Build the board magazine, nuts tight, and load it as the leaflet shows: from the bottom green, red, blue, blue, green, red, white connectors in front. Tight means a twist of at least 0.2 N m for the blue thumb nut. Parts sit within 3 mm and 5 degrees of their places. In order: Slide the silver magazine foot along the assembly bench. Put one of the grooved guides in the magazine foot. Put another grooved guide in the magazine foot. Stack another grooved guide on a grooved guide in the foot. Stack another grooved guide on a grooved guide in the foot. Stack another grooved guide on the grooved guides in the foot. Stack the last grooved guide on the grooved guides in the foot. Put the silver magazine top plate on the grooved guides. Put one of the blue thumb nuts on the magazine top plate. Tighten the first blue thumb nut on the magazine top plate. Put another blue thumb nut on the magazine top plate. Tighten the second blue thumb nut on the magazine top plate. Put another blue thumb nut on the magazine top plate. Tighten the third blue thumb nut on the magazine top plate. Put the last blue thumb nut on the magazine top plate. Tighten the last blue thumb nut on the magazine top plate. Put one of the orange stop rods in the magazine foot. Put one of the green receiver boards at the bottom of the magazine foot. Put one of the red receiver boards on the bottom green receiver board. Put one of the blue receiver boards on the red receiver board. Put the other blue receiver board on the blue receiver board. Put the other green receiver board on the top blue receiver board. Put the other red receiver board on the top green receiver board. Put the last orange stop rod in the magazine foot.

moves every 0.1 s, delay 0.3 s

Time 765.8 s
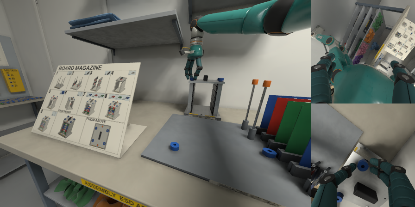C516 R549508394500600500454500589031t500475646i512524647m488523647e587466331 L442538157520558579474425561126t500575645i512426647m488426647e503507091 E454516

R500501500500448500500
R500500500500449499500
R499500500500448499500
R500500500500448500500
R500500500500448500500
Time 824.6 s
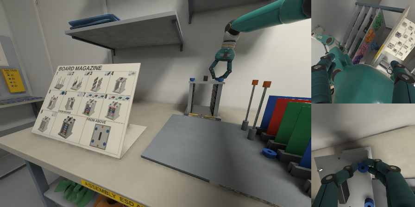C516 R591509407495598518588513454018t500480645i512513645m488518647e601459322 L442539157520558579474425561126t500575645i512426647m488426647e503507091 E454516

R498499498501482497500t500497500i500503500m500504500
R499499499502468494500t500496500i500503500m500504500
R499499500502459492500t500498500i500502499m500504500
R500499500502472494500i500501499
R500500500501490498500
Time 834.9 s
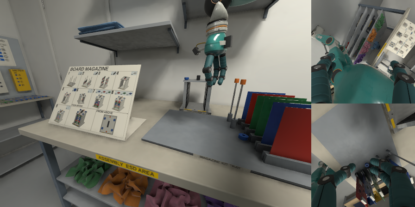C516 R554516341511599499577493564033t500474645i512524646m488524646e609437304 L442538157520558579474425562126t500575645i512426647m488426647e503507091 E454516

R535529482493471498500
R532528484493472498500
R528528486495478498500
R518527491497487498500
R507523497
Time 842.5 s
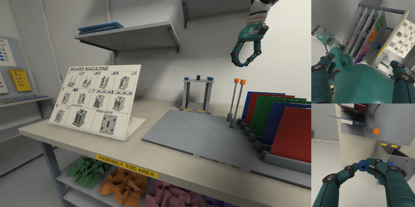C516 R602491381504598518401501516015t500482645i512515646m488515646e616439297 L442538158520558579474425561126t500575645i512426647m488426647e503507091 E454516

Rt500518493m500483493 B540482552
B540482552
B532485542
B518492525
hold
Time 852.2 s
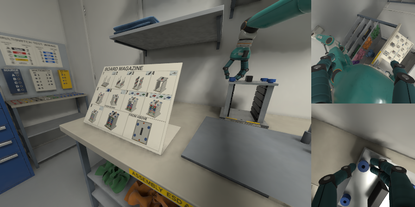C516 R609508403497598518599500512032t500475646i512524647m488524647e605454318 L442538157520558579474425561126t500575645i512426647m488426647e503507091 E454516

R500500500502449490500
R500500500501449491500
R500500500501449491500
R500500500501449490500
R500500500501449490500
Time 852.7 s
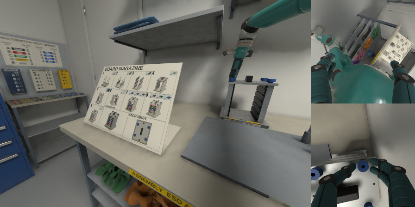C516 R609507403497598518544485588031t500475646i512524647m488523647e604455318 L442538158520558579474425561126t500575645i512426647m488426647e503507091 E454516

R500500500501449491500
R500500500501449491500
R500500500501449491500
R500500500502449491500
R500500500502449491500
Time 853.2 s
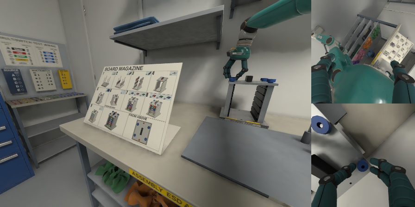C516 R609507403497599517450484585031t500475646i512524647m488523647e604455319 L442538157520558579474425561126t500575645i512426647m488426647e503507091 E454516

R500499500501449490500
R500500500501449490500
R500500500501449491500
R500500500501450491500
R500501500502449491500
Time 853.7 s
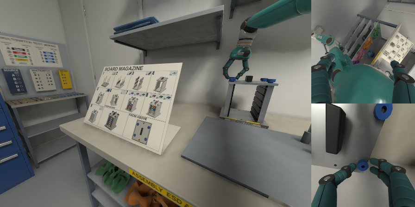C516 R609507403498599517400497504031t500475646i512524647m488523647e604455319 L442538157520558579474425561126t500575645i512426647m488426647e503507091 E454516

R500501500502449491500
R500501499501449490500
R500501500501452491500
R500500500501470495500
R500500500
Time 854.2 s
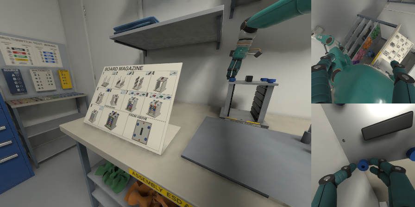C516 R609508403498599517441513420031t500475646i512524647m488523647e604455318 L442538157520558579474425561126t500575645i512426647m488426647e503507091 E454516

hold
hold
hold
hold
R500500500500501500500t500505500i500495500m500494500
R500500500500502500500
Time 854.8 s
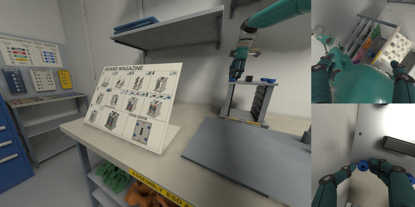C516 R609508403498598517474516405031t500475646i512524647m488523647e605455318 L442538157520558579474425561126t500575645i512426647m488426647e503507091 E454516

R500500500500504500500t500505500i500495500
R500500500500507501500t500505500i500494500m500494500
R500500499500511502500t500500499i500495500m500494500
R500500499499518504500t500499500i500494500m500494500
R500501500499532506500t500503499i500499499m500499499
R500501501499544508500t500508498i500498499m500498498
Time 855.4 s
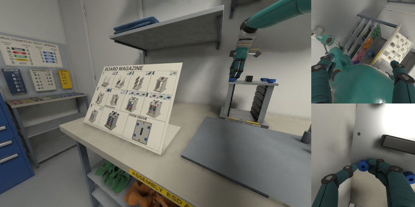C516 R609508403499598518465516408020t500479646i512518647m488517647e605454318 L442538157520558579474425561126t500575645i512426647m488426647e503507091 E454516

R500500501499549509500t500511497i500497498m500496498
R500500500499551509500i500495498m500494497
R499500499499551509500m500493498
R499500500499551510500i500494498
R499500500498550510500m500492497
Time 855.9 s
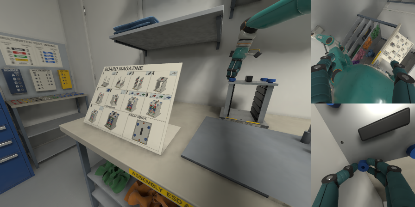C516 R609508403499599517411506455017t500481645i512516647m488516647e604455318 L442538157520558579474425561126t500575645i512426647m488426647e503507091 E454516

R499500500498550510500
R499500500499551510500
R499500500499551510500
R499501500499550509500
R499501501499550509500
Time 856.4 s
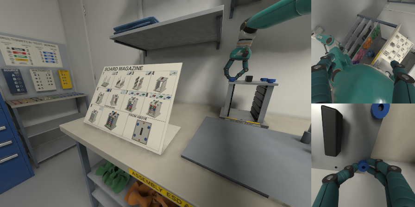C516 R609508402498599516413490548016t500482645i512516647m488516647e604455318 L442538157520558579474425561126t500575645i512426647m488426647e503507091 E454516

R499501501499551510500
R499501501499551510500
R500501501499551509500
R500501501499551509500
R500501501500551509500
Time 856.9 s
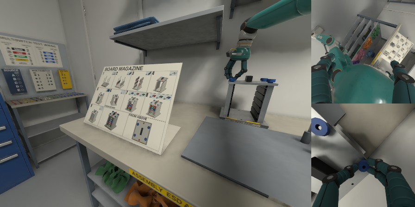C516 R609508402497599516493483598016t500482644i512516647m488516647e604455318 L442538158520558579474425561126t500575645i512426647m488426647e503507091 E454516

R500501501500551509500
R500501501499551510500i500493497
R500501501499551510500t500506499m500493498
R500501500499550509500
R500501500499550509500
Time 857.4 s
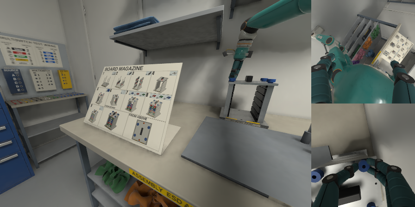C516 R609508403498598518579491560016t500482645i512516647m488515646e605455318 L442538158520558579474425561126t500575645i512426647m488426647e503507091 E454516

R500502500498551509500t500508497m500493498
R500502500498551510500
R500501500499551510500
R500501500499551509500
R499501500499551509500i500496499m500495499
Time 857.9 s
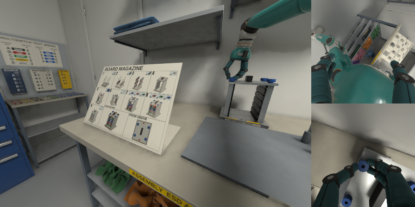C516 R609508403498598517595507469016t500481646i512515646m488514646e605455318 L442538157520558579474425561126t500575645i512426647m488426647e503507091 E454516

R499501501499547509500
R500501501499529506500
R500501500500510502500
hold
hold
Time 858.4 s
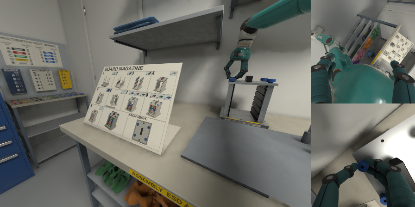C516 R609508403498598517532517407017t500480646i512514645m488514646e605455318 L442538158520558579474425561126t500575645i512426647m488426647e503507091 E454516

R499500501500496499500t500508497i500498500m500497499
R499500501500493499500t500503499i500499500m500499500
R500499501501488498500t500499500i500501500m500501500
R500499501501482497500t500498500i500502500m500502500
R500499501501469495500t500497500i500503500m500504500
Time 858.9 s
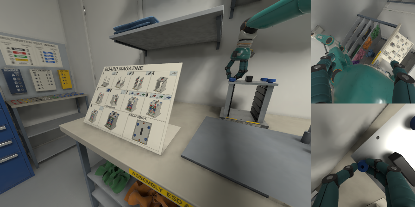C516 R609508403499599517533516407017t500480646i512514645m488514646e605455318 L442538157520558579474425561126t500575645i512426647m488426647e503507091 E454516

R500499501502455492500t500496500i500504500m500505500
R501500501502450491500i500505500m500508500
R501500500502450491500t500498500i500506501m500509501
R500500500501449491500i500504501m500505501
R500499500501449490500
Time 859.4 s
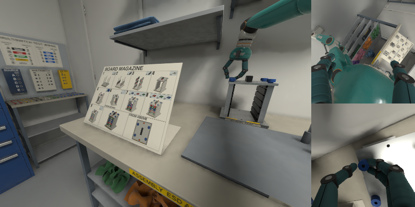C516 R609508403498598518579512440025t500476646i512519646m488518646e605455318 L442538157520558579474425561126t500575645i512426647m488426647e503507091 E454516

R499500500501448490500t500501499
R501500500502449491500m500499500
R501500500501449491500
R500499500501449491500
R499500500501450491500
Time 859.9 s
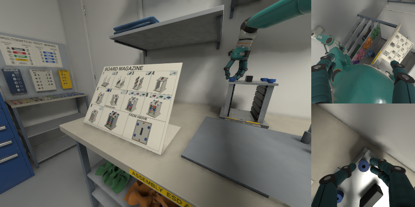C516 R609508403498598518595496532031t500475646i512523647m488524647e605455318 L442538157520558579474425561126t500575645i512426647m488426647e503507091 E454516

R500500500502449490500
R500500500502449491500
R500500500501449491500
R500500500501449490500
R500500500501449490500
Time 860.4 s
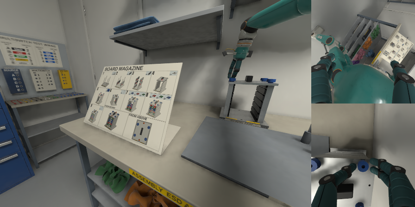C516 R609507403497598518525484595030t500476645i512523647m488524647e605455318 L442538157520558579474425561126t500575645i512426647m488426647e503507091 E454516

R500500500501449491500
R500500500501449491500
R500500500501449491500
R500500500501449491500
R500500500502449490500
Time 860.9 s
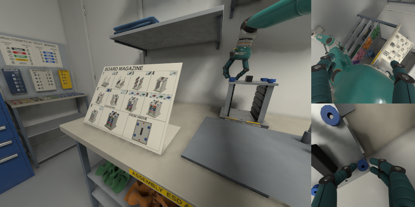C516 R609507403497599517433486573030t500476645i512523647m488524647e604456319 L442538157520558579474425561126t500575645i512426647m488426647e503507091 E454516

R500500500502450490500
R500499499501449491500
R500500500501448491500
R500501500501449491500
R500501500501449490500
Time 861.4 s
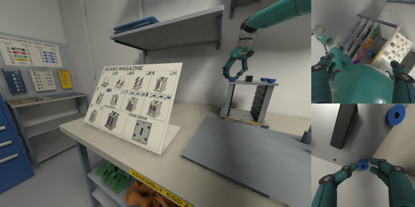C516 R609507403498599517401501485030t500476645i512523647m488524647e605456318 L442538158520558579474425561126t500575645i512426647m488426647e503507091 E454516

R500501500502449490500
R500501500502453492500
R500501500500471495500
R500500500500490498500
hold
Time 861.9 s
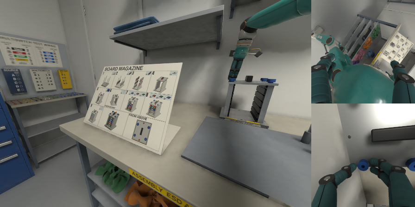C516 R609508403498598517458515411030t500476645i512523647m488524647e605455318 L442538157520558579474425561126t500575645i512426647m488426647e503507091 E454516

hold
R500500500
Rt500504500i500495500m500495500
R500500500500502500500
R500500500500503501500t500504500i500495500m500495500
R500500500500505501500t500504500i500495500m500495500
